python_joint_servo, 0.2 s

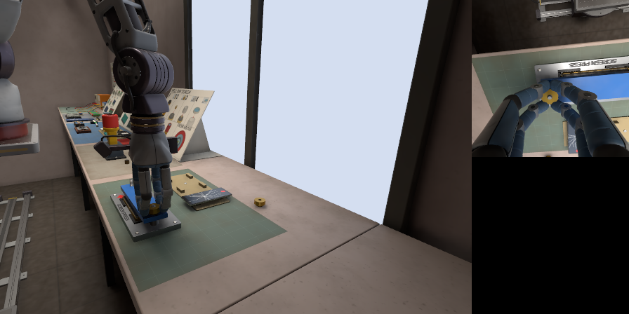R joints 57 42 114 0 24 -142, 526 -422 54, 0 0 -100, 9 100 0, 0, tips 18 -7 147, 18 7 146, -18 8 147, -18 -10 147. Torso joints 465. Base. Camera 375 -896 290, 58 77 -27, 81 -59 3
arm.servo_j([1.000, 0.732, 1.993, -0.003, 0.419, -2.476])
arm.gripper.move(0.000)
arm.move_thumb(0.018, -0.007, 0.147)
arm.move_index(0.018, 0.007, 0.146)
arm.move_middle(-0.018, 0.008, 0.147)
arm.move_ring(-0.018, -0.010, 0.147)
torso.move(0.465)
base.move(0.000, 0.000, 0.000)

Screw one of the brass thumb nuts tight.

arm.servo_j([1.002, 0.732, 1.993, 0.000, 0.418, -1.980])
arm.move_thumb(0.018, 0.007, 0.140)
arm.move_index(0.018, -0.012, 0.137)
arm.move_middle(-0.018, -0.012, 0.136)
arm.move_ring(-0.018, 0.011, 0.137)
